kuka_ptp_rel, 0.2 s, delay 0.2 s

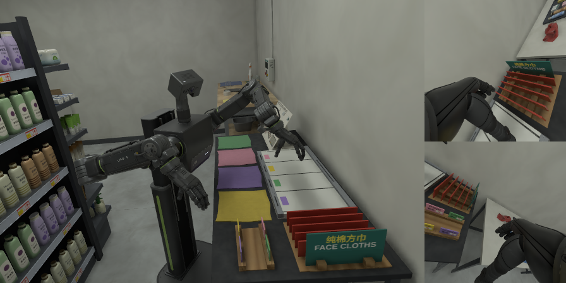R joints 68 112 -43 121 102 -72 16, 360 -441 316, 0 0 -100, 100 0 0, 81, tips 13 -10 103, 18 89 104, 3 90 105, -11 90 102, -24 88 86. L joints 127 9 -111 86 91 -69 76, 561 -36 308, 0 0 -100, -100 0 0, 81, tips 13 10 103, 18 -89 104, 3 -90 105, -11 -90 102, -24 -88 86. Torso joints 684. Base. Camera 783 -1011 782, -47 81 -37, 88 47 -10

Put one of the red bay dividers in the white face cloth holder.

R: PTP_REL {A1 0.05, A2 0.09, A3 -0.05, A4 0.03, A5 0.06, A6 0.03, A7 -0.05}
L: PTP_REL {A1 0.05, A2 0.01, A3 0.01, A4 0.07, A5 0.00, A6 -0.02, A7 0.06}
SET_base({forward 7.0, left 8.1, turn_left -1.08})
